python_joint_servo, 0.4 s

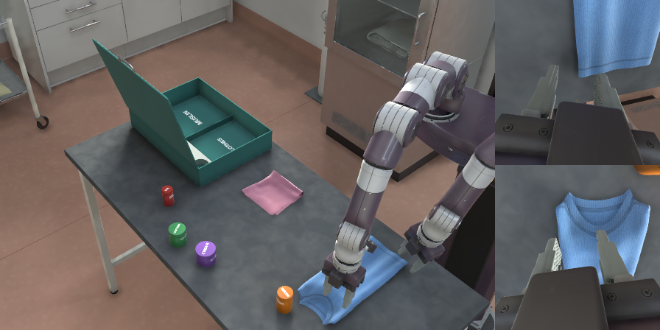R joints -4 72 11 71 -5 22 10, 544 -161 68, 8 -2 -100, -3 -100 2, 48. L joints -38 29 87 43 46 19 -29, 315 -73 65, -5 -26 -96, -40 -88 26, 48. Torso joints 879. Base. Camera 1388 226 1317, -58 -47 -66, -63 78 0
right.servo_j([-0.073, 1.252, 0.190, 1.233, -0.080, 0.386, 0.173])
right.gripper.move(0.048)
left.servo_j([-0.656, 0.504, 1.516, 0.759, 0.795, 0.336, -0.513])
left.gripper.move(0.048)
torso.move(0.879)
base.move(0.000, 0.000, 0.000)

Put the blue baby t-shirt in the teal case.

right.servo_j([-0.005, 1.148, 0.248, 1.376, -0.055, 0.299, -0.184])
right.gripper.move(0.051)
left.servo_j([-0.660, 0.552, 1.371, 0.825, 0.529, 0.357, -0.515])
left.gripper.move(0.051)
